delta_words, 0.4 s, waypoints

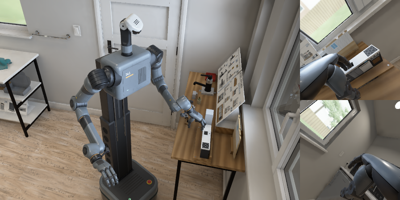R -178 1166 823, 42 70 -58, 41 -71 -57, 63, tips 17 7 124, 27 86 125, 6 86 125, -16 86 121. L 335 1233 1317, 0 100 -1, -98 1 18, 71, tips 17 -3 124, 27 -90 125, 6 -91 124, -13 -40 67. Base. Camera 2240, 1 61 80, 100 -2 0

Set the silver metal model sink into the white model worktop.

R right 0 close 1t500500500i500500500m500500500r500500500 L left 37 down 4 away 87 ccw 6 close 19t500489500i499509500m500510500r500500500 B500500500
